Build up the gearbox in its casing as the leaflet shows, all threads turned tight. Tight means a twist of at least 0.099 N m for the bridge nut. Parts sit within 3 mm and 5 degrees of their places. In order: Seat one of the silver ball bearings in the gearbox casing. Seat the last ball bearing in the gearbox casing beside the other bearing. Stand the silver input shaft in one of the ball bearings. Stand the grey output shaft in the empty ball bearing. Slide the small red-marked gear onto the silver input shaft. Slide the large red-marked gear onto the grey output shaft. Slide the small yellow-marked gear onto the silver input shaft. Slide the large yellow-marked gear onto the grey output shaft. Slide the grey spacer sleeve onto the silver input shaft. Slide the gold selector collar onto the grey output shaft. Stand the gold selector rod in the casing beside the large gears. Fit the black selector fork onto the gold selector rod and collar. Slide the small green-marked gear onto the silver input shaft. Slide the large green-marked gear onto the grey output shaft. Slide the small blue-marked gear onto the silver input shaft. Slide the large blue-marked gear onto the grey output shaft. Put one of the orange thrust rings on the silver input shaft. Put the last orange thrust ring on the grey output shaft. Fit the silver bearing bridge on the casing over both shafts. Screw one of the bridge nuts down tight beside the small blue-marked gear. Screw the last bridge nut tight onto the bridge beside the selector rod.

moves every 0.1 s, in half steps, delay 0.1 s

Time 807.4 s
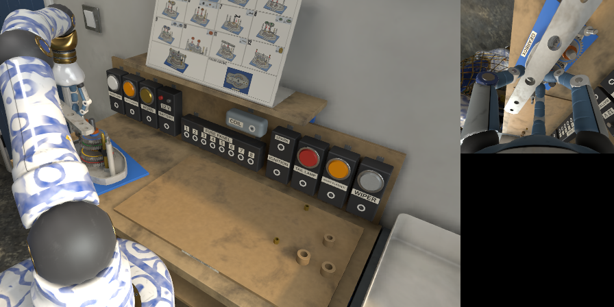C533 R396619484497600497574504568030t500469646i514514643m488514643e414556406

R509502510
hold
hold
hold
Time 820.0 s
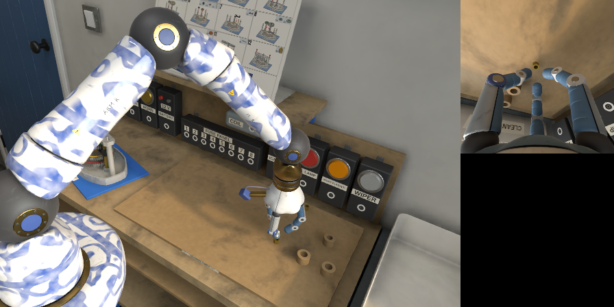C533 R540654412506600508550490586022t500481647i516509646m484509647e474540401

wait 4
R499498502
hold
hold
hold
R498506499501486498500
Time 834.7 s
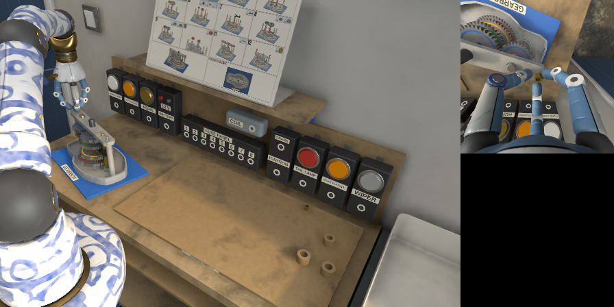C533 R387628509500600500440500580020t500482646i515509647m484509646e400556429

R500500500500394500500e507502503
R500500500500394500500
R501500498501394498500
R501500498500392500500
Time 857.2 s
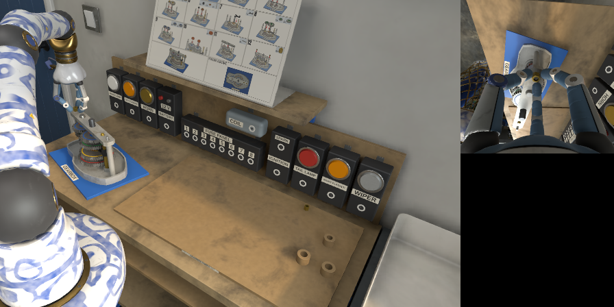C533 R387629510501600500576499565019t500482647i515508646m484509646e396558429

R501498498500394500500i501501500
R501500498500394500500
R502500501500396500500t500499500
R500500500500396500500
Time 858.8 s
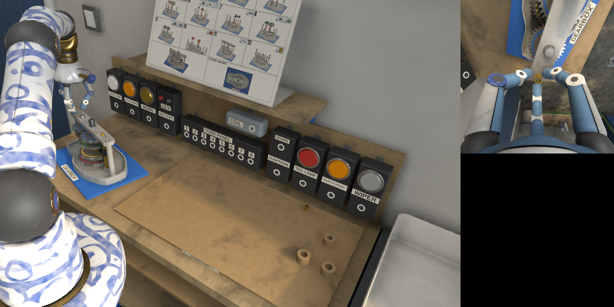C533 R387629510500600500420500440021t500481647i516509646m484509646e406556431

R501498498500402500500
R503500499500440500500
R500500500
R500500500502496501500
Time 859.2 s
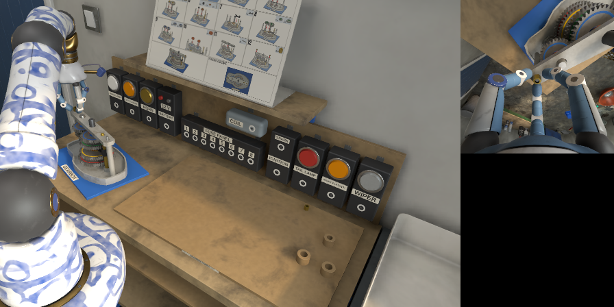C533 R387629510500600499465499406021t500481647i516509646m484509646e409557432

R500498500
hold
R500500500500502500500t500503500i498499500m502499500
R500500500500504500500t500505500i496498500m504498500
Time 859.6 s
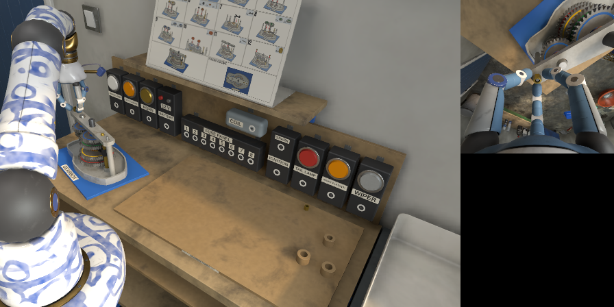C533 R387628510500600500465500406021t500482647i516509646m484509646e409556432

R500500500500506500500t500505500i496498500
R500500500500512500500t500505500i496498500m504498500
R500500500500522500500t500505500i496498500m500501500
R500500500500554500500t500505500i496498500
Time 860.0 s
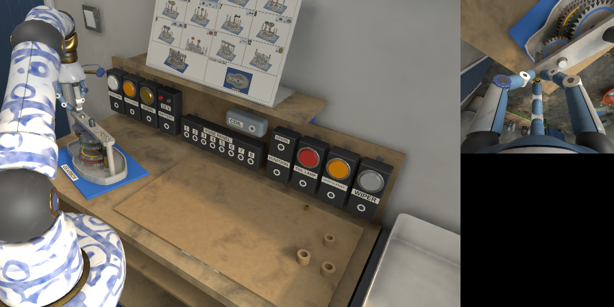C533 R387628510500600500456500410011t500488647i512506647m486508647e408556432

R500500500498588499500t500502498i497499498m504497498
R500500500498602499500t500505497i493496496m509493496e481504494
R500500500500606500500t500509495i488494493m514491493
R500498500500604500500t500510495i485493491m514490492
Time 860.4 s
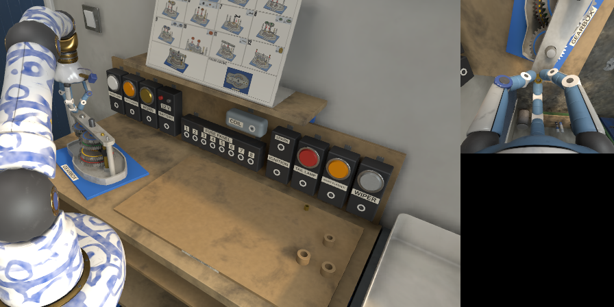C533 R387629510500600500412500452009t500489646i512506647m488508646e406556431

R500498500500604500500m513492493
R500498500500604500500
R502498501500606500500m512492493
R501498503500606500500
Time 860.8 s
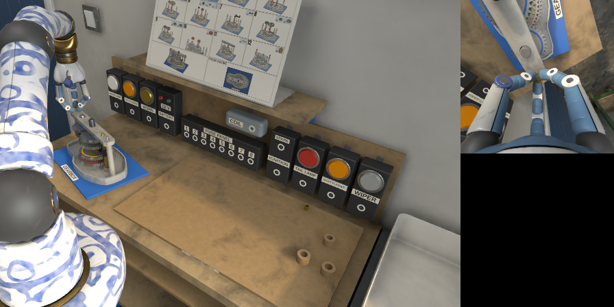C533 R387629509500600500408500539008t500490646i511505646m489507646e403556430

R501498503500606500500
R501498503500604500500
R501498503500604500500
R503498503500606500500
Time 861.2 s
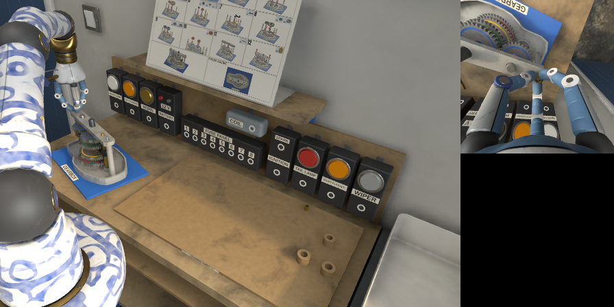C533 R387629509500600499454500589008t500489646i512505646m489507646e401557430

R503498503502606501500e481502494
R503498503502608501500i484495491m511493493
R503498503500606500500
R506498502500606500500
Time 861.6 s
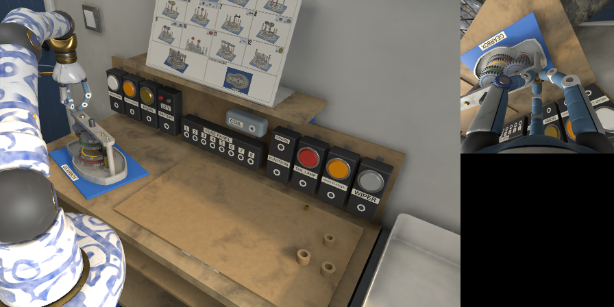C533 R387629509500600500541500591008t500489647i511505646m489506646e397558429

R506498502501604498500
R506498502501606498500
R506498502500606500500
R506500502500606500500
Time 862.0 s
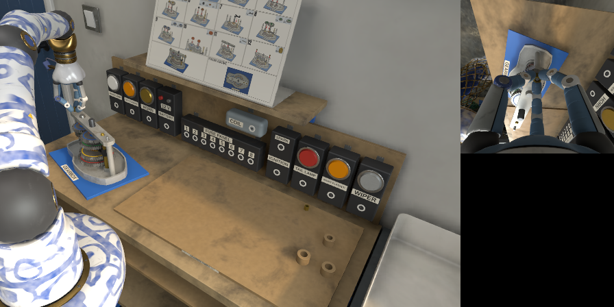C533 R387629510500600500590500544008t500488647i511505646m488505646e395559429

R506500502500606500500
R506498500501606498500i486495492
R506498500501606498500
R504500500500606500500
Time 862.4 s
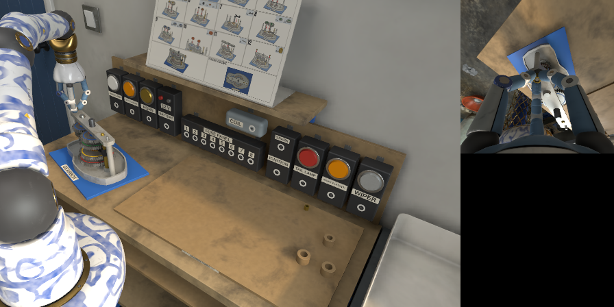C533 R387629510500600500591500458008t500489647i510506646m488505646e393560429

R504500500500598500500e487510499
R504498500498562499500
Rt500511494i488493493m514495493
R504498500501504498500
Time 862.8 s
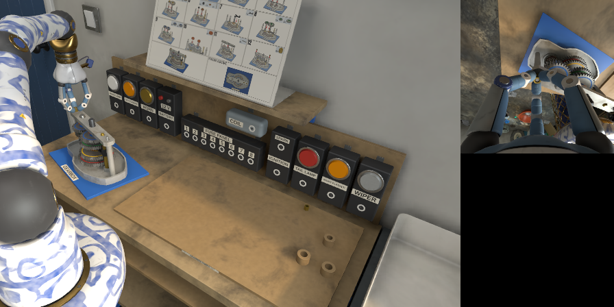C533 R387629510500600500562500421008t500489646i509506646m487505646e392562429

hold
hold
R504498500500498500500t500508496i491495495m511496495
R503498499500496500500t500503499i497498499m504499499
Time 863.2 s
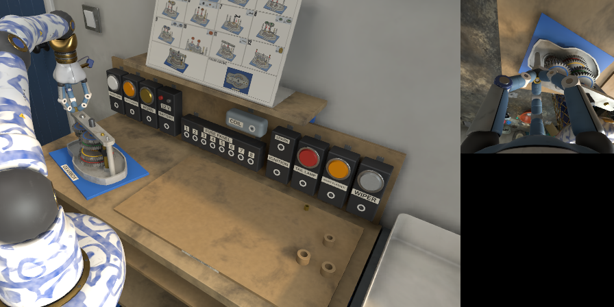C533 R387629510500600500561500421008t500489646i509506646m487506646e391562429

R503498499500488500500t500499500i501500500m499500500
R503500499500472500500t500499500i501501500m499501500
R503500499500438500500t500499499i502501499m499501499
R503500499500408500500t500498500m499502500
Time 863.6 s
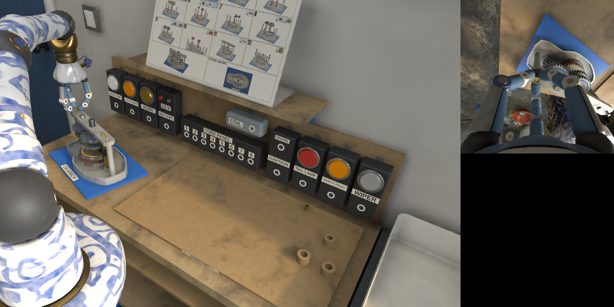C533 R387629510500600500573500432012t500487647i511507646m485506647e392561428

R503500499500396500500t500497499i503502500m497503500
R501500498500392500500t500497499m497503500
R501500498501394498500i502501500m498501500
R500498500501394498500
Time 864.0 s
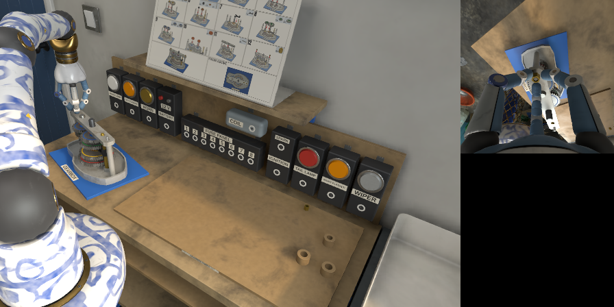C533 R387629510500600500599500512019t500482646i514508646m483508646e394559429

R500500500500392500500t500501500e506498502
R500500500500392500500t500500501i501501500m502500500
R500500500500392500500
R502500501500392500500i501500501
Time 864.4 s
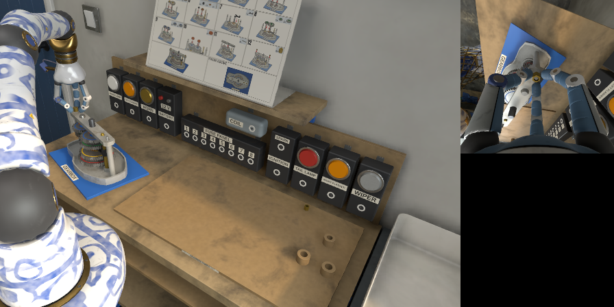C533 R387629510500600500567499574019t500483647i514509646m483508646e395558429

R502500501500392500500t500499500
R501500498500394500500
R501500498500394500500
R500500500500392500500t500499500
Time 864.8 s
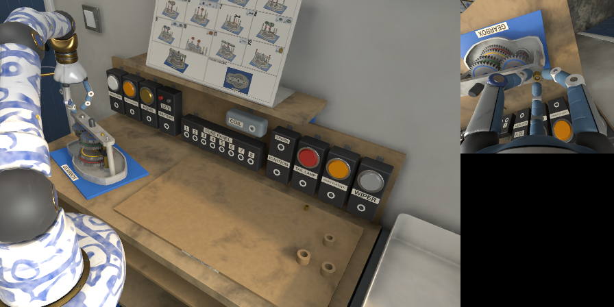C533 R387629510500600500483500598019t500482646i515509647m484508646e399557429

R500500500500392500500
R500500500500394500500
R500500500500392500500e506500502
R500500500501392498500
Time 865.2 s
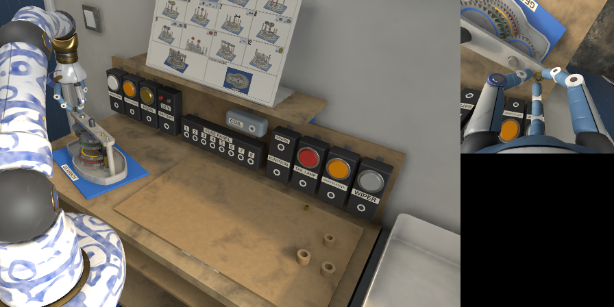C533 R387629510500600500423500564020t500482646i515509647m484508646e402556430

R498500499501392498500
R501500498500394500500
R502500501500392500500i501500500
R500500500500394500500
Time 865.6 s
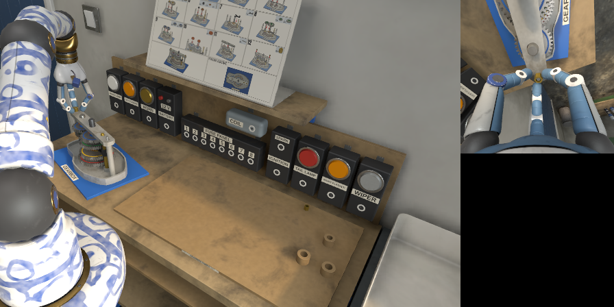C533 R387629510500600500401500487020t500482646i515509647m484508646e404556431

R500500500500394500500
R500498500500392500500
R502498501502392501500
R501500498502400501500
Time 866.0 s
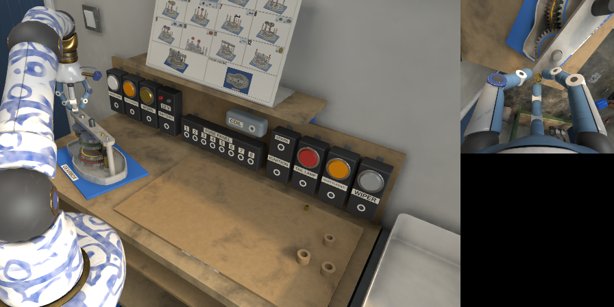C533 R387629510500600500441500419020t500482646i515509646m484508647e407557432

R501500498500438500500
Rm500501500
hold
hold
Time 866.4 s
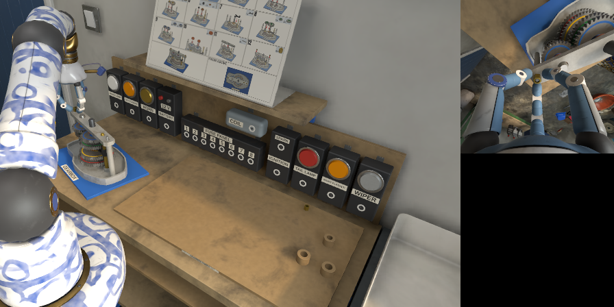C533 R387629510500600500475500403020t500482646i515509646m484509646e409556432

Rt500505500i496498500m504498500
hold
Rt500505500i496498500m504498500
R500500500t500505500i496498500m500500499
Rt500505500i496498500m499500500
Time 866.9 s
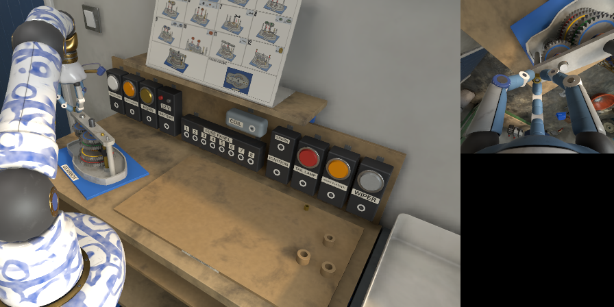C533 R387629510500600500475500403011t500487647i511507647m487508647e409556432

Rt500499500i498499500
Rt500507496i491494494m512493494
Rt500515491i482489487m521488488
Rt500518489i479487484m523487485
Rt500517490
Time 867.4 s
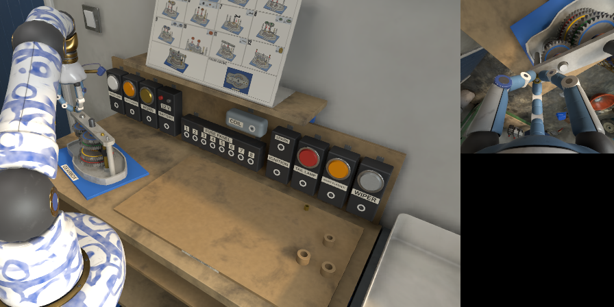C533 R387629510500600500475500403007t500489646i509506646m488507646e409556432

R500498500500506500500
R500498500500518500500t500517490i479487484m522487485
R500498500500546500500t500518490i478487484m523487485
R500498500500580500500t500518489i478487483m523486484
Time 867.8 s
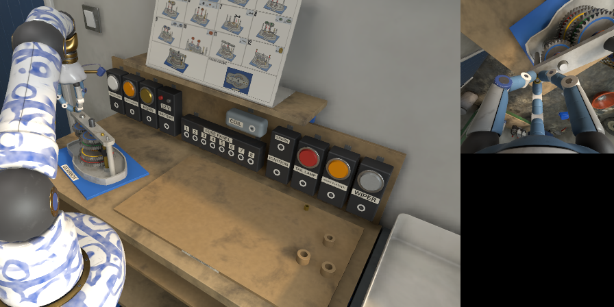C533 R387629510500600499469499405007t500490646i509505646m488507646e409556432

R500498500500602500500t500519489i476486482m524485483
R500498500500610500500m523484483e481498494
R502498501500612500500t500519488
R502498501500610500500
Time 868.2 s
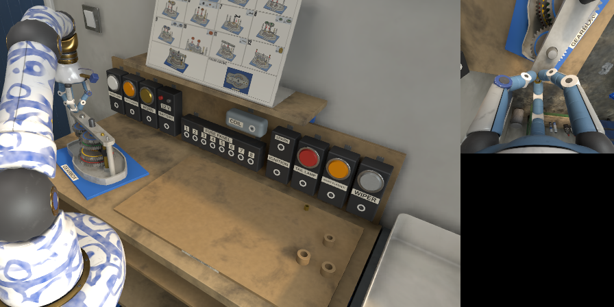C533 R387629509500600500410500456007t500490646i510504646m490508646e405556431

R502498501500610500500
R501498503500610500500i474488481m521483483
R501498503500610500500
R501498503500610500500
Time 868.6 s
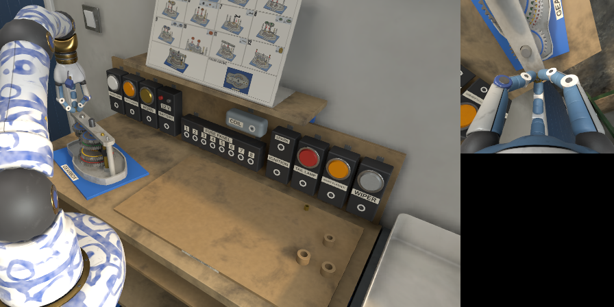C533 R387629509500600500404500527007t500490646i511503646m491508645e403556430

R503498503500592500500i473489481m519482484
R503498503500564500500
R504498502500544500500
R504498502500538500500
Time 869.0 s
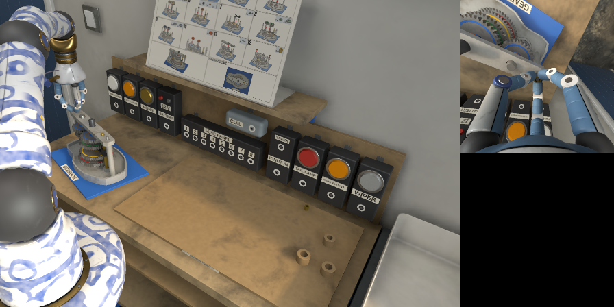C533 R387629509500600500441500581007t500489646i511503646m490507645e401556430

R504498502500538500500
R504498502500538500500
R506498502501536498500t501520488i473490481m519482484
R506498502501536498500e490504498
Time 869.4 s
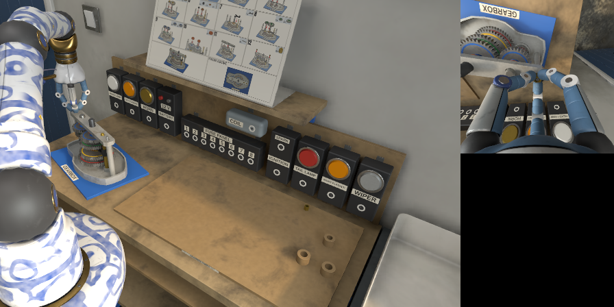C533 R387629509499600500467500594007t500489646i511503646m490507645e400557430

R504498502500536500500
R506498502500538500500t501520488i472491481m518481484
R506498502500532500500t501520488
R504498502500522500500t501520488i472492481
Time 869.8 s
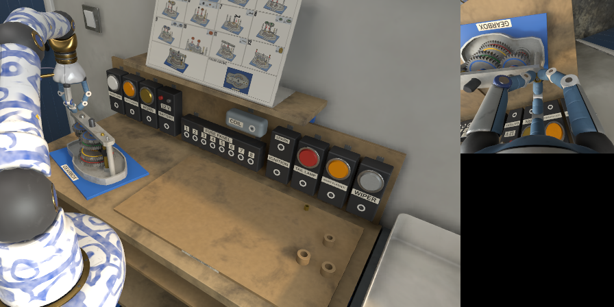C533 R387629509500600500494500600007t500489646i511503646m491507645e399557429

R504498502503514499500t501520488
R502500501500496500500t502520488m517480485
Rt502520488i471493481
Rt502520488
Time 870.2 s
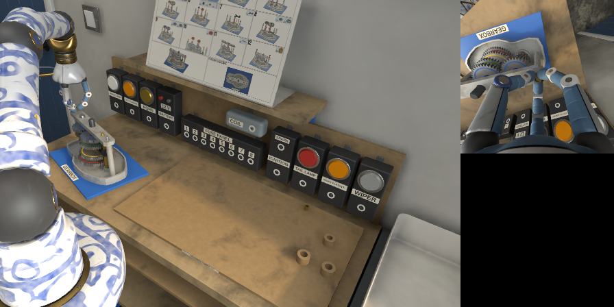C533 R387629509500600500502500600007t500489646i511503646m490507645e398557429

Rt502520488
Rt502520488m517479484
Rt501514492i479493487m513486489
R502498501t500504498i493498497m504495498
Rt500499500i500501500m499500500
R503496499t500499500i501501500m499501500
R503492499t500499500i501501500m498501500
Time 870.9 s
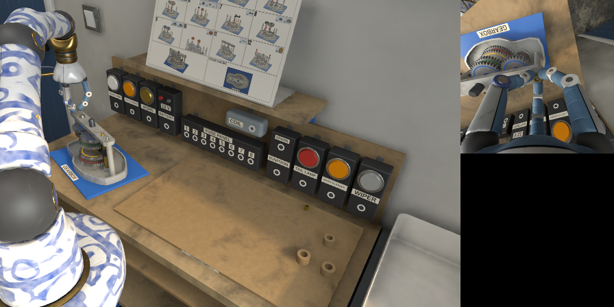C533 R387629509500600499501501600011t500487647i513503647m489508646e398558430

R500482500t500498499i501501499m498501499
R503470497t500494499i504504499m494503500
R515456491500496500500t500488500i509508500m489505501
R531448482500492500500t500484501i513510501m485507501
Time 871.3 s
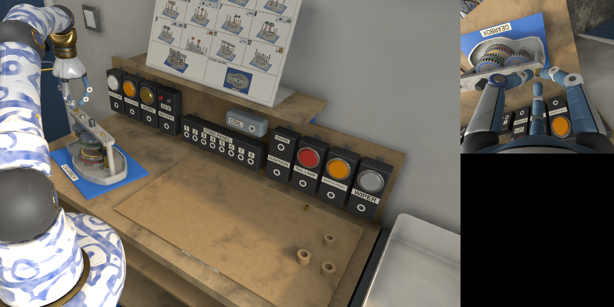C533 R388622509500600500500500600023t500480646i518507646m483511646e400554428

R557460465500488500500t500483501i515511501m484508501
R579480450498486499500t500483500i516511500m483509500
R590498444498484499500t500483500i516510500m483509500
R591510446498484499500t500482500i516510500m483509500
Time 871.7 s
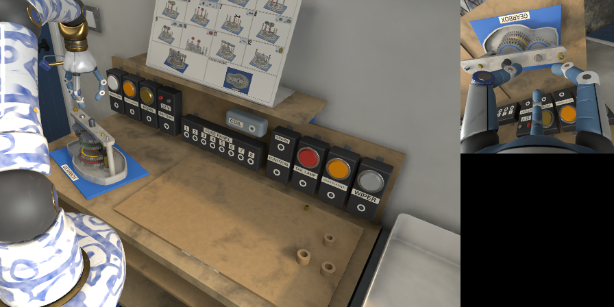C533 R401617501499600500491500600062t500461647i534519647m466520647e403543422

R589514446498484499500t500482500i516509500m484509500
R589514446499484497500t500482500i516509500m484509500
R589516446499484497500t500483500i516509500m484509500e527466470
R589516446498484499500t500485500i516509499m484509499e528472473
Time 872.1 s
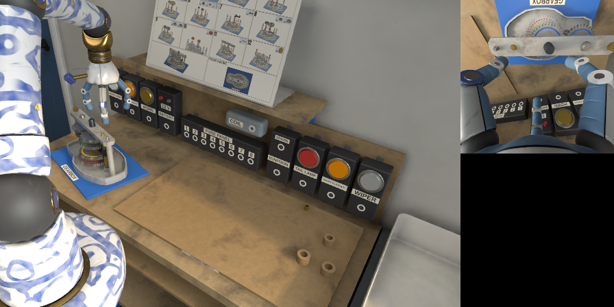C533 R423621487500600500477500597114t500435647i556532647m443532647e413530412

R588516447498486499500t500485500i515509499m486509499
R589516446498486499500t500491500
R589516446498484499500t500492499
R589516446499484497500t500497499
